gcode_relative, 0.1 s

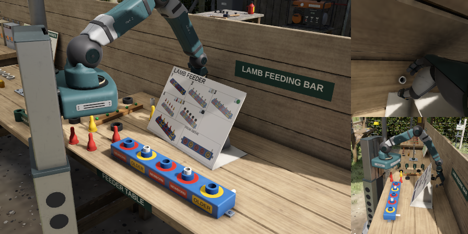R 569 198 68, -44 23 -87, 85 -22 -49, 55, tips 15 12 125, 24 82 125, 6 82 125. Base. Camera -115 -1167 698, 36 84 -41, 92 -39 1

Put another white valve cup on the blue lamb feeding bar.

G91 G1 X-0.2 Y0.8 Z-3.6 A0.0 B0.0 C0.0 S53.0
M100 (thumb) 0.0 3.6 0.0
M100 (index) 0.0 -2.6 0.0
M100 (middle) 0.0 -2.5 0.0
